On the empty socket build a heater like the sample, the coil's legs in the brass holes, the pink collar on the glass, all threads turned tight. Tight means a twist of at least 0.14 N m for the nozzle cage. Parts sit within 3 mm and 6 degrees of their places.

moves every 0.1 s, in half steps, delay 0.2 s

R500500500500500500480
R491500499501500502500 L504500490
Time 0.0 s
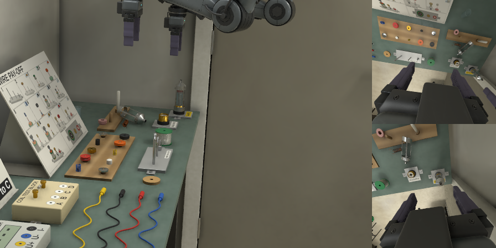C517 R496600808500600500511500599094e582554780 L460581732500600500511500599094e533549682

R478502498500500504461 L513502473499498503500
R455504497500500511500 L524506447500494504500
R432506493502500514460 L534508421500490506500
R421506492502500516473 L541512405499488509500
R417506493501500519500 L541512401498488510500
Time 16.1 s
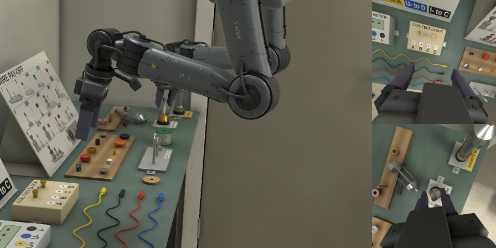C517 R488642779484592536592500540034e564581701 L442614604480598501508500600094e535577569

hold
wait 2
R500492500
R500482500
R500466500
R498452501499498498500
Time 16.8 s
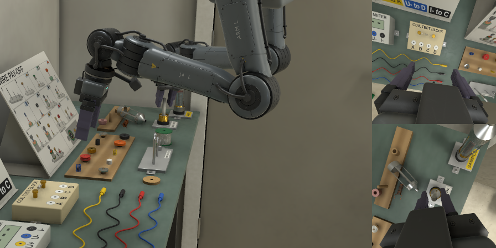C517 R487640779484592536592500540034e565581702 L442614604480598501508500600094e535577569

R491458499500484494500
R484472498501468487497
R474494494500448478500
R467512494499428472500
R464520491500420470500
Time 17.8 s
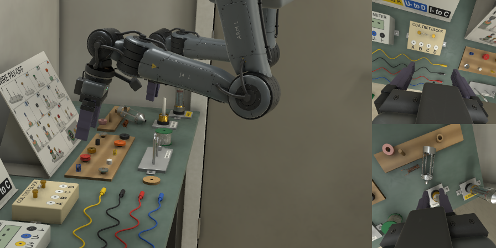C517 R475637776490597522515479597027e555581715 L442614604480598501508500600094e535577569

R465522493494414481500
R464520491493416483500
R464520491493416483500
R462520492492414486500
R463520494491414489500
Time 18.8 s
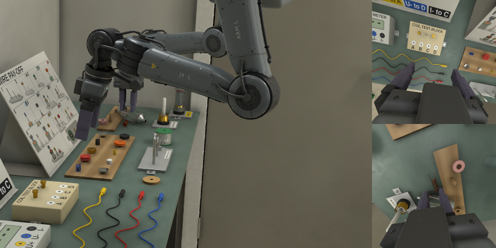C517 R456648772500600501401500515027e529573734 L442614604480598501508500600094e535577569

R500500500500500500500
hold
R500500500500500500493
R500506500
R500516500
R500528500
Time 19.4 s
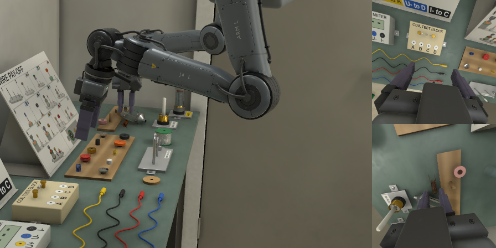C517 R455648772500600501400500509027e528572734 L442614604480598501508500600094e535577569

R498536501
R500534500
R500528500
R500522500
R500516500
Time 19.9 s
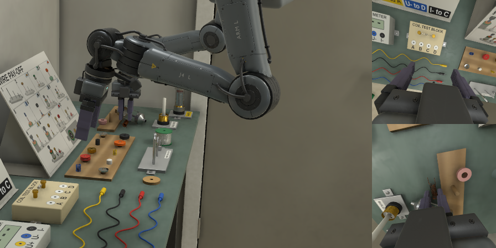C517 R455656772500600500400500509020e527571737 L442614604480598501508500600094e535577569

R500510500
R500508500
hold
hold
hold
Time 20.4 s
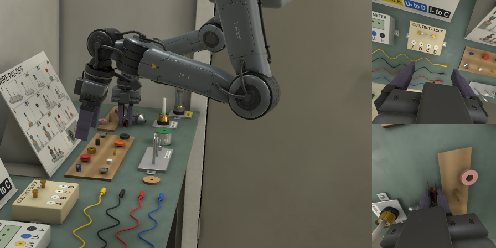C517 R455660772500600501400500509020e527570738 L442614604480598501508500600094e535577569

R499500498498500501489
hold
R500500500
hold
hold
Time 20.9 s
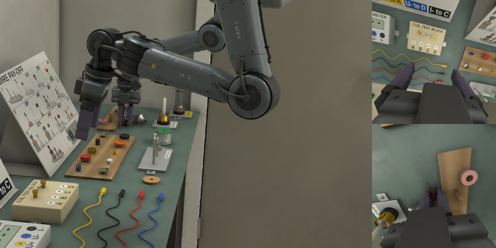C517 R455660772500600500400500509015e527570738 L442614604480598501508500600094e535577569

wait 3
R500488500
R500474500
R502456499503496503500
R507438501506494508500e534520477
R518424508516486517500e567526472
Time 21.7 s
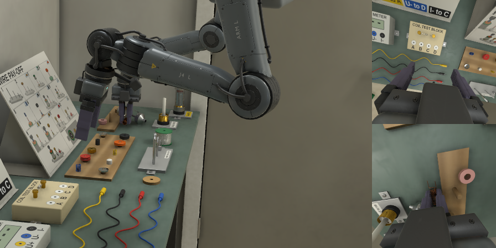C517 R455654772499600501400498508015e529572737 L442614604480598501508500600094e535577569

R530414514528478525500
R539412516536472530500
R541416515540468533500
R537428511542470533500e665444568
R533440506541472531500e646416580
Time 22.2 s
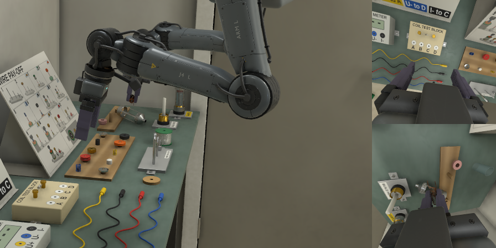C517 R463631775473593525404476484015e560573738 L442614604480598501508500600094e535577569

R529452503539474527500e612402583
R530462505538478523500e578412563
R530468505539480521500e559444523
R535474507546480522500e554484478
R541478511554482525500e550502458
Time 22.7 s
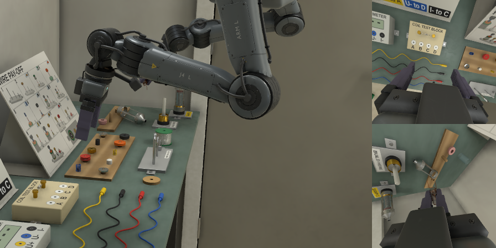C517 R471619777447572544417467455015e588553753 L442614605480598502508500600094e535577569

R548486512560484525500e536510457
R549494514562488524500
R548506512563490522500
R548516506560492520500
R538516502548496517500
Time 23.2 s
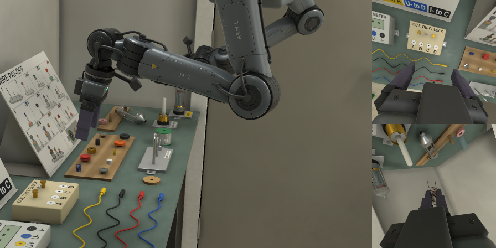C517 R483615779427530562432482429015e597556742 L442614604480598501508500600094e535577569

R526514500535498511500
R514508503520500507500
R505504502
hold
hold
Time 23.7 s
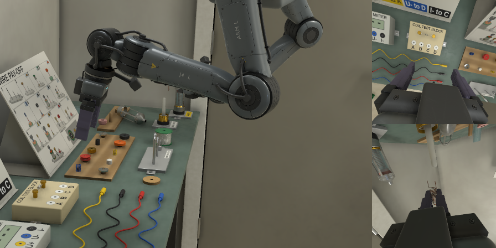C517 R491618780424500565435500424015e593563733 L442614604480598501508500600094e535577569

R495506498497498499500
R489514494
R484520493499496498500
R484526492
R489530494500498500500
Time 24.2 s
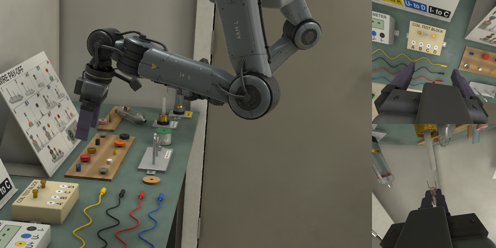C517 R488621779423501563437500423015e591565733 L442614604480598501507500600094e535577569

R494532496
R497532499
R500530500
R500530500
R500534500
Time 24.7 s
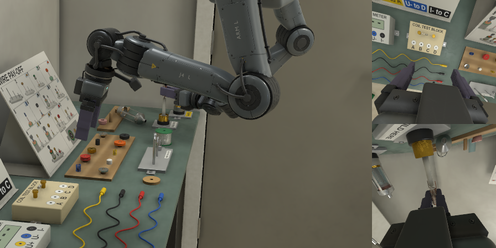C517 R487630778422501563437500422015e586569729 L442614604480598501508500600094e535577569

R500534500
R500534500
R500528500
R500518500
R501508502
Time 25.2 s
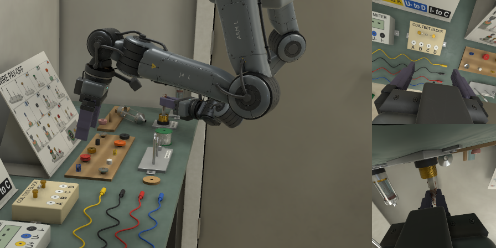C517 R487639778422501563437500422015e579574725 L442614604480598501508500600094e535577569

hold
R500500500
hold
hold
R500504500
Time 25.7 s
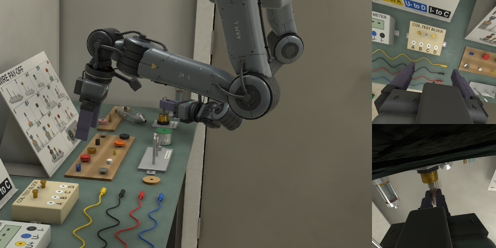C517 R487640778422501563437500422015e578574724 L442614604480598501508500600094e535577569

R502508499500498500500
R500510500
R501510502
R501508502
R500508500
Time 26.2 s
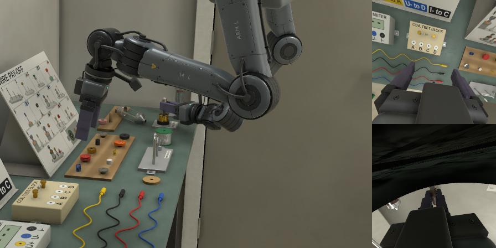C517 R487642778421501562438500421015e577575723 L442614604480598501508500600094e535577569

R500510500
R500512500
R499510498
R500510500
R500510500
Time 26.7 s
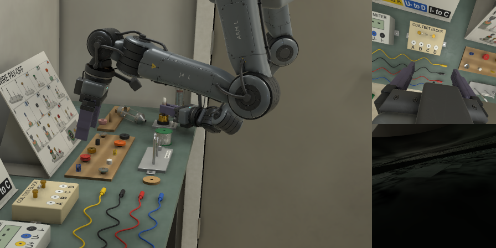C517 R487645778421501562438500421015e574576722 L442614604480598501508500600094e535577569

R500508500
R499506498
hold
hold
R500500500500500500500
hold
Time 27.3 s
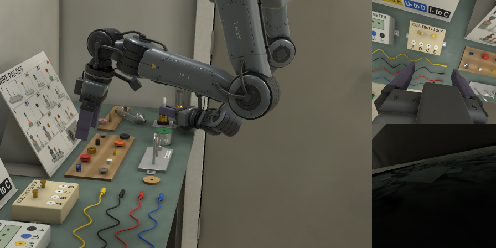C517 R487646778421500562438500421015e572577721 L442614604480598501508500600094e535577569

hold
hold
R500500500500500500517
hold
hold
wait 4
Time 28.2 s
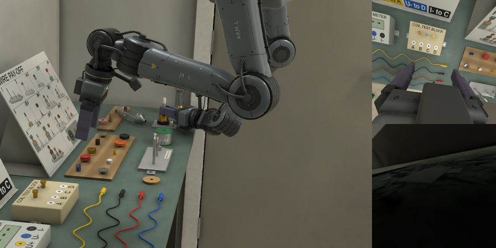C517 R487646778421500562438500421017e572577721 L442614604480598501508500600094e535577569

hold
hold
hold
R507498495
R514494488
R525480481
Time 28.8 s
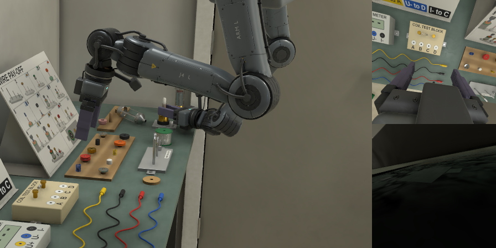C517 R487645778421500562438500421032e573577721 L442614604480598501508500600094e535577569

R528462480
R521442487
R507428495496500502503
R488430498484500504500
R471442499471500508506
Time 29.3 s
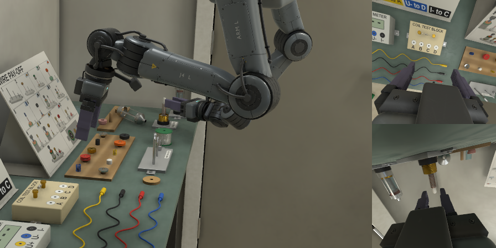C517 R493633774422501562438499422032e588569726 L442614604480598501508500600094e535577569

R447462498451500512500
R430480499433500517503
R425490501425504518500
R426496498423510517503
R425500496424514514500
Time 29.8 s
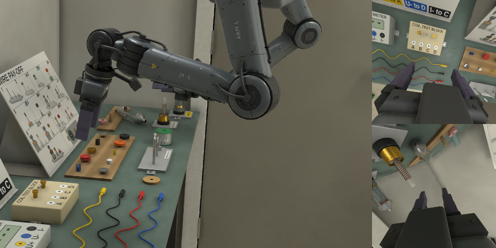C517 R478624774421522557440453435041e592563736 L442614604480598501508500600094e535577569

R425504496423516512503
R426506498425522512500
R428506497426526509503
R427510496427530506500
R428514497428534504500
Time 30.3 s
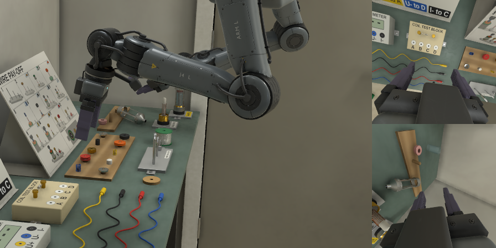C517 R455625773427553544443418504050e582568737 L442614604480598501508500600094e535577569

R428516497430536503500e410540466
R428518497431540500500e396538457
R429520495432544498500e380530456
R429522495435546494500e370518457
R429526497438548491500e363502461
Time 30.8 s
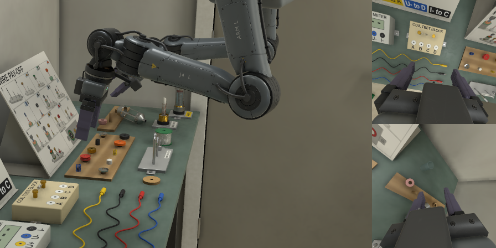C517 R436629773439574529458439568050e554578727 L442614604480598501508500600094e535577569

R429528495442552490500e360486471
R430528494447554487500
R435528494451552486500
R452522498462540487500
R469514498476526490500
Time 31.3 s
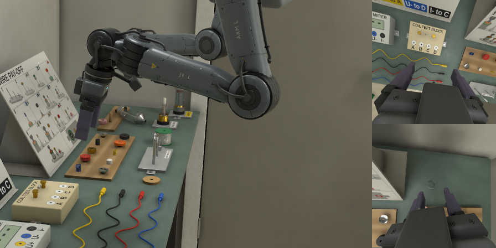C517 R415638772458590507502493600050e517573722 L442614604480598501507500600094e535577569

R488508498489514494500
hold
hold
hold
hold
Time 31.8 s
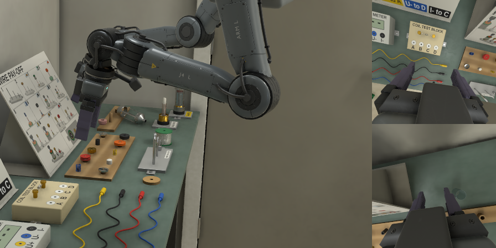C517 R413639771461592504511501599050e509568724 L442614604480598501508500600094e535577569

R504500514
R510500528
R516500550
R521500567
R522500575502500499500
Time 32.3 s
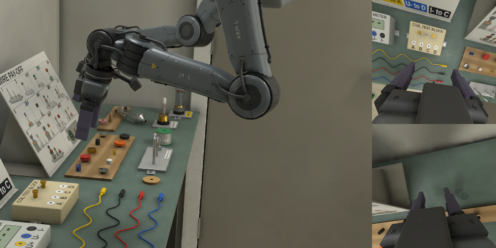C517 R415639777461592504511501599050e509567727 L442614604480598501508500600094e535577569

R522500573
R518500555
R512500534
R504502516
hold
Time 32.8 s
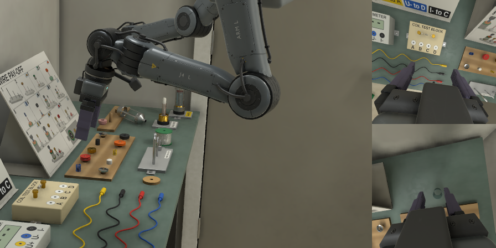C517 R420639794462592504511500599050e508561737 L442614604480598501508500600094e535577569

hold
R502500499
hold
R500502500500500500496
R500508500
R500516500
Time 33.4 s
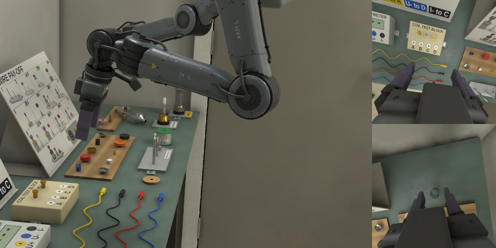C517 R420639795462592504511500599050e507561738 L442614604480598501508500600094e535577569

R500530500
R500540500
R500542500
R500538500
R501524502e472460522
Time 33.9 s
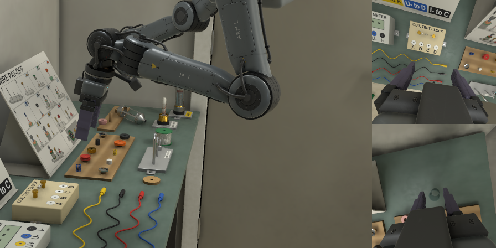C517 R420647794461592504511500599046e504556742 L442614604480598501508500600094e535577569

R500512500
hold
hold
hold
hold
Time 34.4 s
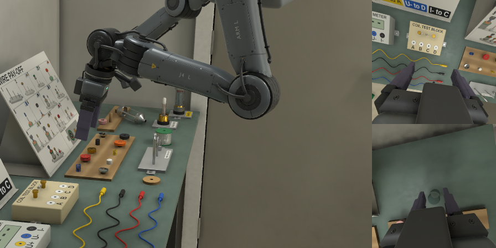C517 R420652795461592505511500599046e499549746 L442614604480598501508500600094e535577569

R500500500500500500477
hold
hold
hold
hold
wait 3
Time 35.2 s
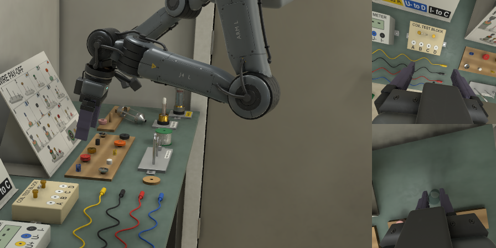C517 R420652795461592505511500599029e499549746 L442614604480598501508500600094e535577569

hold
R500500500500500500490
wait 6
R500490504
R501478502
R511466495499506498500e553564472
R521458489497514499500e558564467
R535454490497522497500e557558461
R554450489495536493500e564556456
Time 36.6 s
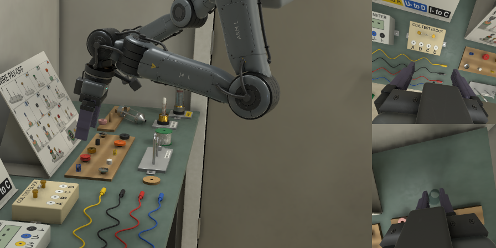C517 R423644794463593506516500599029e509561739 L442614604480598501508500600094e535577569

R572448485494548492500
R587448481494558492500
R599448478496566491500
R606452478499572492500
R610458478500576496500
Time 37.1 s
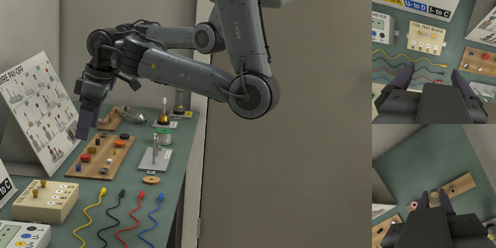C517 R443630789475595517560501580029e528576724 L442614604480598501508500600094e535577569

R614466477503578497500
R616474476506578498500
R614482477509578501500
R610490478512574504500
R588498483510558504500
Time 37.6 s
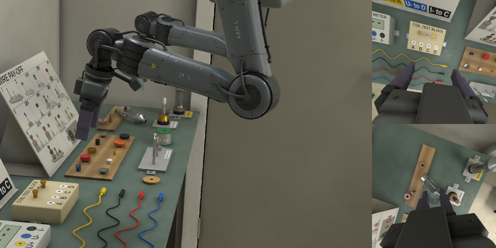C517 R474621782495594533598498519029e558578725 L442614604480598501508500600094e535577569

R561502490508540503500
R530502494504522500500
R509500501502508499500
R501500502
hold
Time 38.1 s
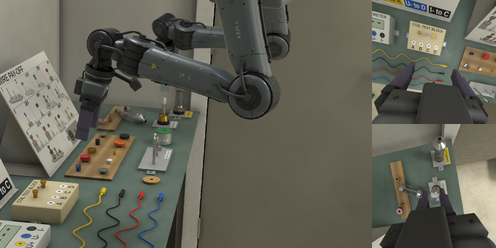C517 R489620778505592539599500487029e572573734 L442614604480598501507500600094e535577569

hold
R501506502
R499514503
R498522501
R500528500
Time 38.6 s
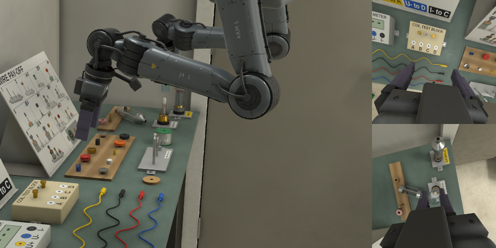C517 R489622779505592539599500486029e572573733 L442614604480598501508500600094e535577569

R500538500
R500546500
R500552500
R500554500
R499544498
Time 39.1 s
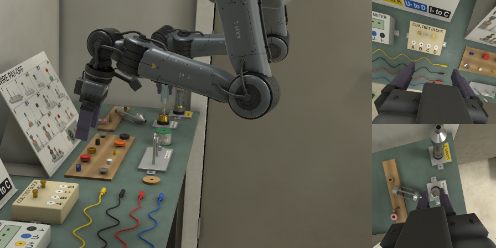C517 R489633779505592539599500486029e570575729 L442614604480598501508500600094e535577569

R499528498
R500514500
hold
hold
hold
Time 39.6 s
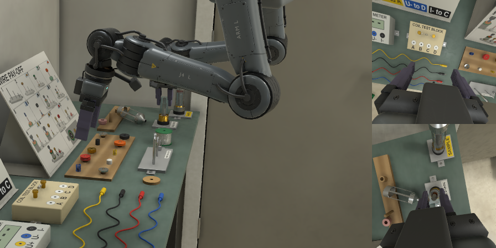C517 R489640779505592539599500486029e569576727 L442614604480598501508500600094e535577569

R500500500497500499500
hold
R499502498500500500500
R501504497
hold
hold
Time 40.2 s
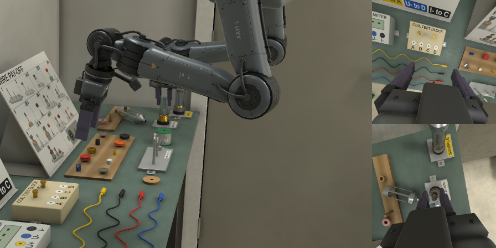C517 R489641779505592538599500486029e568576726 L442614604480598501508500600094e535577569

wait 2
R498500501
R498504501
R498508501e502498506
R500510500e502498506
R501510502e499502498
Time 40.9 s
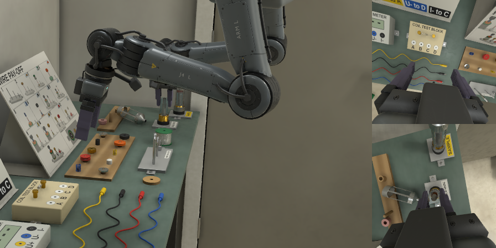C517 R488642778505592538599500486029e568576727 L442614604480598501508500600094e535577569

R500508500e498502496
Re499502498
hold
hold
hold
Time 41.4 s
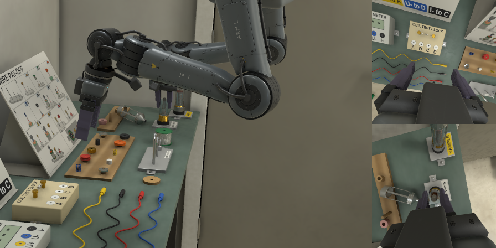C517 R488643779506592538599500486029e568576727 L442614604480598501508500600094e535577569

R500500500
hold
hold
hold
R500500500500500500521
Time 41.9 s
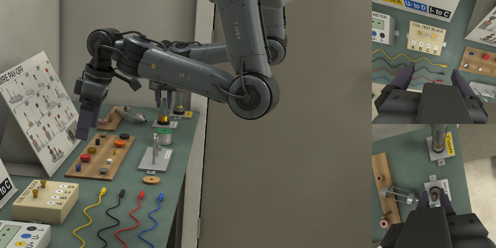C517 R488643779505592538599500486029e568576727 L442614604480598501508500600094e535577569

hold
hold
hold
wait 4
R500494500
R500484500
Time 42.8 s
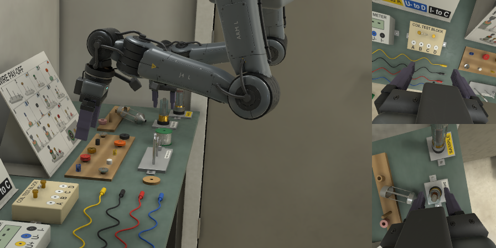C517 R488643778505592538599500487050e568576727 L442614604480598501508500600094e535577569

R501466502
R498452501
R488454498
R473466492
R444490484497500499500
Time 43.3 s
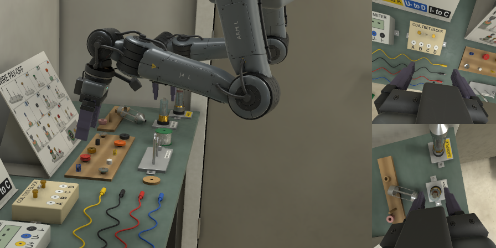C517 R487633778505592538599500487050e569575729 L442614604480598501508500600094e535577569

R417510478494500500500
R402524473494500500500
R397530471494500500500
R395530472494500502500
R395530470494500502500
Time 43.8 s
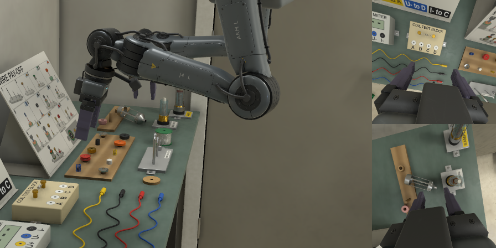C517 R465636773506594534599499486050e548577731 L442614604480598501508500600094e535577569

R399530470494500502500
R404528473494500502500
R428520478
R453512487498500501500
R481508495
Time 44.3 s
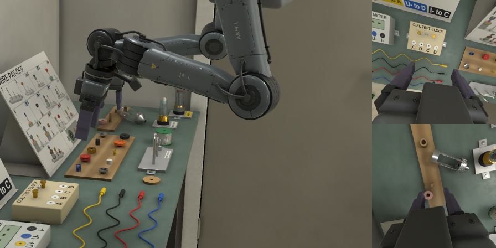C517 R439644765504595530599500486050e521573726 L442614604480598501508500600094e535577569

R495502498
hold
hold
R500508500500500500496
R501516502
